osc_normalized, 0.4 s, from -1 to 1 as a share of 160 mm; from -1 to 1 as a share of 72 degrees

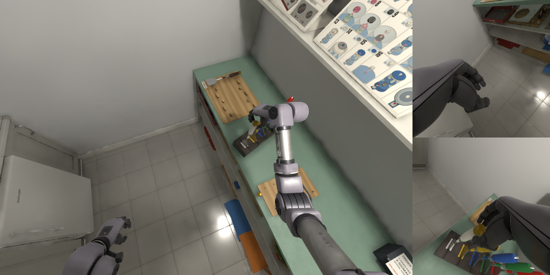R 598 -292 322, 0 -2 -100, 85 52 -1, 31, tips 15 24 124, 23 70 126, 5 70 125, -11 40 66, -27 38 60. L 195 337 214, -21 -1 -98, -98 4 21, 26, tips 15 -26 124, 22 -68 126, 5 -68 126, -11 -40 66, -27 -38 59. Base. Camera 221 -7 993, 44 -5 -90, -11 -99 0

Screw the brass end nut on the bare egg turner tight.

[0.003, -0.009, -0.003, 0.000, 0.002, 0.632, 0.36, 0.000, 0.000, 0.000, 0.000, 0.000, 0.000, 0.000, 0.000, 0.000, 0.000, 0.000, 0.000, 0.000, 0.000, 0.000, 0.000, 0.000, 0.000, 0.000, 0.000, 0.000, 0.44, 0.000, 0.000, 0.000, 0.000, 0.000, 0.000, 0.000, 0.000, 0.000, 0.000, 0.000, 0.000, 0.000, 0.000, 0.000, 0.000, 0.000, 0.000]
